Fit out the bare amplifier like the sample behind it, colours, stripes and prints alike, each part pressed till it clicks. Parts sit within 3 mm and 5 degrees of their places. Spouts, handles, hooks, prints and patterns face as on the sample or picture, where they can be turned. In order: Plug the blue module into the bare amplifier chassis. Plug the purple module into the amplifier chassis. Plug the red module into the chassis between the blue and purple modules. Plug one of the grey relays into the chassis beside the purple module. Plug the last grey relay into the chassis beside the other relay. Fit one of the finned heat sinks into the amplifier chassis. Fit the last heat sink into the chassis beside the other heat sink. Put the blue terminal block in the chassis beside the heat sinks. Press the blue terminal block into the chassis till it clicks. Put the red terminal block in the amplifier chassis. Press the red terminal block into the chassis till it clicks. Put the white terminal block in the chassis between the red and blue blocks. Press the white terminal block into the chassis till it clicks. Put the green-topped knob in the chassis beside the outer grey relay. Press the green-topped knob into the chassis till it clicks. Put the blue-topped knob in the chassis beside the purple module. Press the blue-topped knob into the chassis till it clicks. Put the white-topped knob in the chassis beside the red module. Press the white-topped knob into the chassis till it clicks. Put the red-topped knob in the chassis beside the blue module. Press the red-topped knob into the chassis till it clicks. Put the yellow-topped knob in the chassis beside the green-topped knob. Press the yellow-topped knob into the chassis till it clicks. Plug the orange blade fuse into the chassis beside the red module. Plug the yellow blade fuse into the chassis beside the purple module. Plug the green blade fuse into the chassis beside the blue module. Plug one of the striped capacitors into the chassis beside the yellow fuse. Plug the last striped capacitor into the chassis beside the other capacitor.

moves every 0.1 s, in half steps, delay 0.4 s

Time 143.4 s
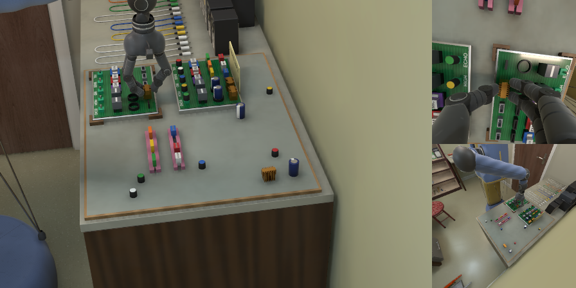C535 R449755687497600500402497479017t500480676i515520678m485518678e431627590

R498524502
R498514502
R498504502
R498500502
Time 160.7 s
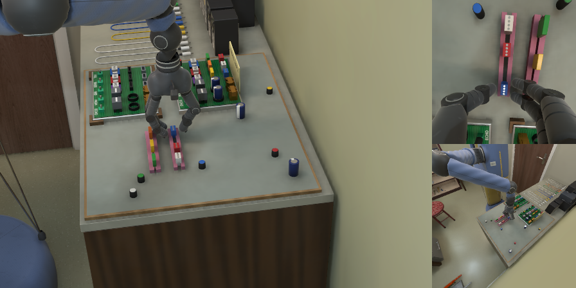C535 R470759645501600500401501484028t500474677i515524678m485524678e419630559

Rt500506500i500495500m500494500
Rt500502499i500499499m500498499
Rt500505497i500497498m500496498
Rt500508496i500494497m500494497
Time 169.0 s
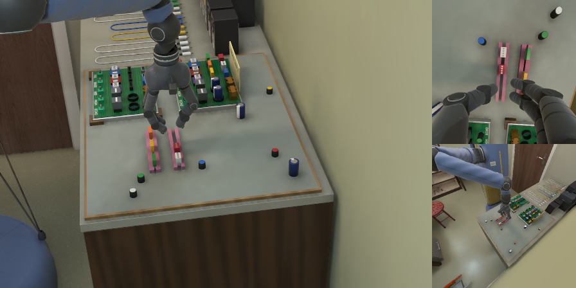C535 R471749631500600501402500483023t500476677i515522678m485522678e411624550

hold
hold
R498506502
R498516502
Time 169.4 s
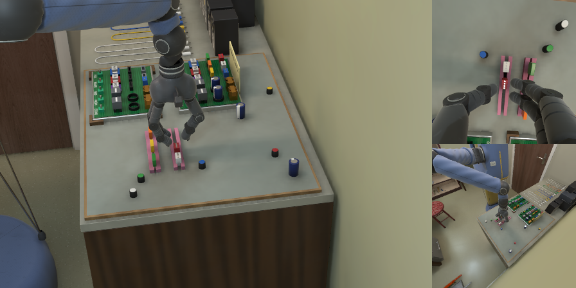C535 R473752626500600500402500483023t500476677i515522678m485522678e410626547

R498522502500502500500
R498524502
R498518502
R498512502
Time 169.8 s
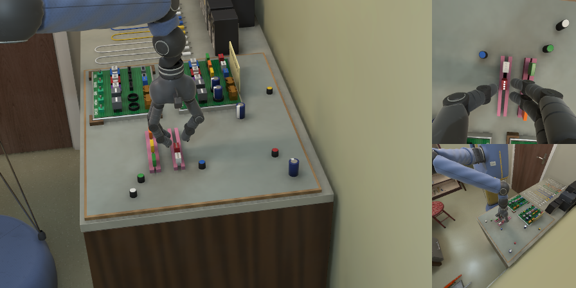C535 R473754626500600500401500483023t500476677i515522678m485522678e410627547

hold
hold
hold
R498498502
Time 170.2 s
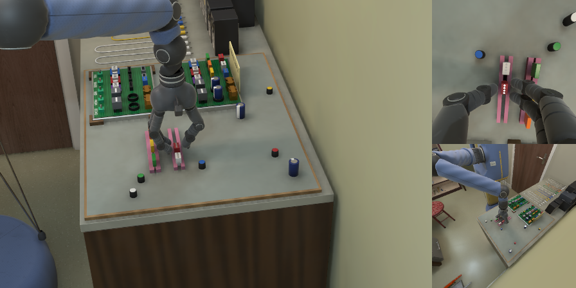C535 R473759626500600500401500484023t500476677i515522678m485522678e411630547

Rt500504500i500496500m500495500
Rt500505500i500495500
Rt500505500m500495500
Rt500505500i500495500m500494500
Rt500505500i500495500m500494500
Rt500502500i500495500m500494500
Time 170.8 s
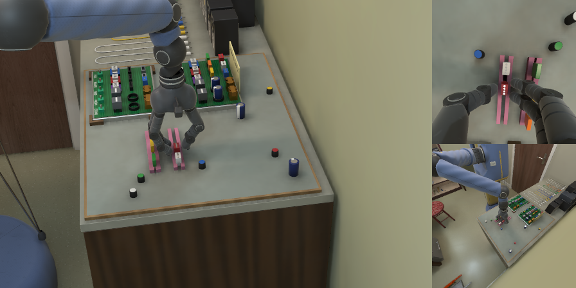C535 R473759626500600500401500484022t500477677i515522678m485522678e412631547

Rt500502499i500499499m500498499
Rt500505497i500497498m500496497
Rt500509496i500495497m500494496
Rm500494497
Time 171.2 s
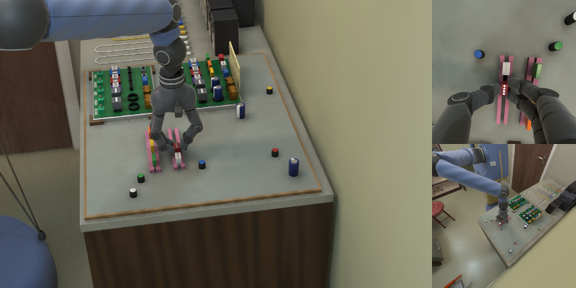C535 R473759626500600500401500484011t500483677i515516678m485516679e412631547

R498494502t500507497
R498486502
R498474504
R495454510e492478500
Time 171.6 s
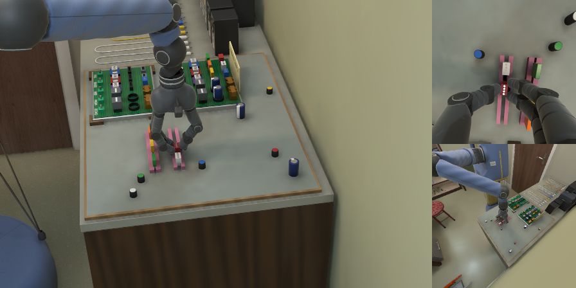C535 R473759626500600500401500484010t500484676i515516678m485515678e412631547

R493440520e494468508
R483448549e507476522
R474468579e522484541
R471484599e535492558
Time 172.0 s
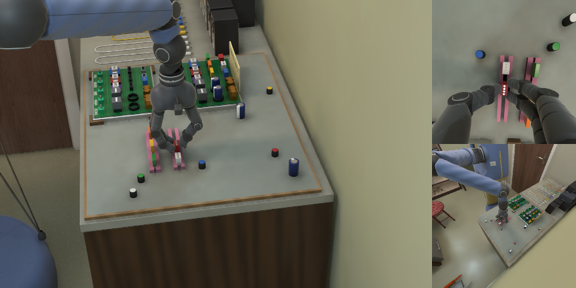C535 R473757626500600500401500484009t500484676i515516678m485515678e411629547

R466494610500500502500e541498566
R464498614e542500572
R464498614500500502500e542502576
R462496614e540504580
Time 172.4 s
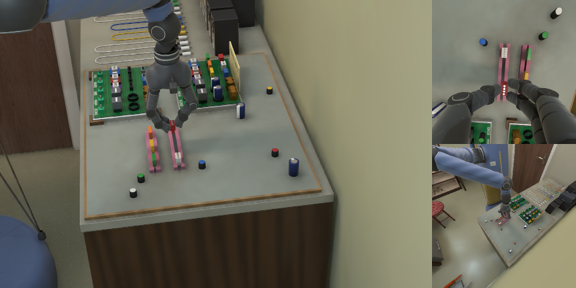C535 R470747636501600500401501484009t500484676i515516678m485515678e412623552

R462498614e538506582
R464496614500500502500e536506586
R464498614e533506590
R464498614e529508590
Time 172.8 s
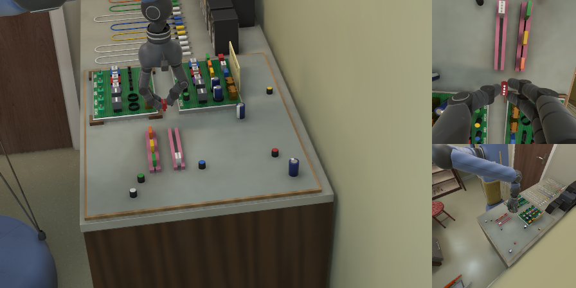C535 R463746660499600500401499484009t500484676i515516677m485515678e421622569

R464498614e525508593
R464498614e521508593
R464502612500502502500e519512595
R467514602e517520589
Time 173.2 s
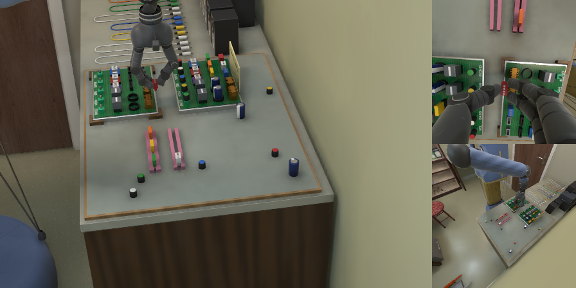C535 R455746685498600499401498484009t500484676i515516677m485515678e429622589

R474526585
R481524555
R490514530
R493506512
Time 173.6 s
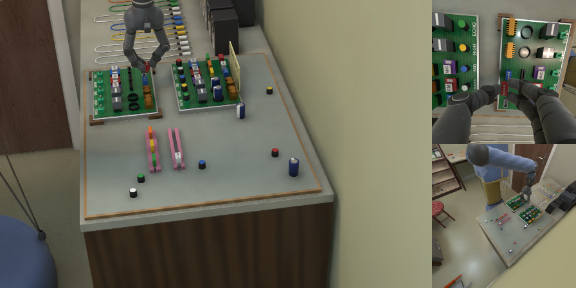C535 R447747711498600499401497484009t500484676i515516677m485515678e434623612

hold
hold
hold
R498500500502496498500
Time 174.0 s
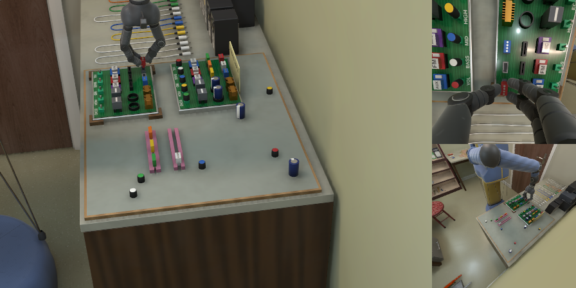C535 R443752724497600498401497485009t500484676i515516677m485515678e436627624

R498502500502494496500
R496504500502496496500
R498506502
R500508502
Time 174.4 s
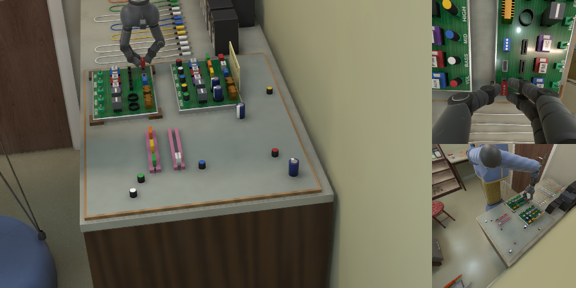C535 R443752724497600499401497485009t500484676i515516677m485515678e436627624

R498508502
R498504502
R498500502
hold
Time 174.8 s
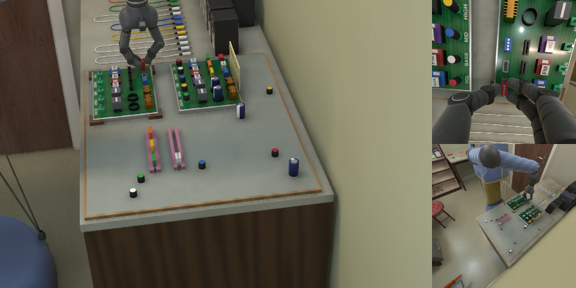C535 R443753724499600500402499482009t500484676i515516677m485515678e437628623

hold
R498500502t500505499i500496499m500496499
Rt500502500i500499500m500498500
R498500502t500499500i500501500m500501500
